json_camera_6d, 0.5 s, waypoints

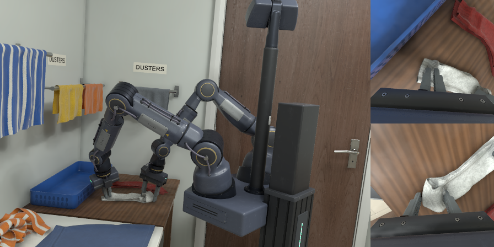R -159 317 1512, -24 95 20, -89 -30 35, 49. L -335 307 1494, 1 83 55, 84 -31 45, 6. Base. Camera 552, 8 -99 -13
{"right": {"position": [-0.159, 0.317, 1.512], "rotation": [-0.392, 0.094, -0.915, -0.887, -0.301, 0.350], "gripper": 0.049}, "left": {"position": [-0.335, 0.307, 1.494], "rotation": [-0.540, -0.459, 0.705, 0.842, -0.305, 0.445], "gripper": 0.006}, "base": [0.000, 0.000, 0.000]}

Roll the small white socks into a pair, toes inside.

{"right": {"position": [-0.151, 0.318, 1.509], "rotation": [-0.392, 0.094, -0.915, -0.888, -0.300, 0.350], "gripper": 0.022}, "left": {"position": [-0.336, 0.310, 1.495], "rotation": [-0.541, -0.459, 0.705, 0.841, -0.307, 0.445], "gripper": 0.008}, "base": [0.000, 0.000, 0.000]}
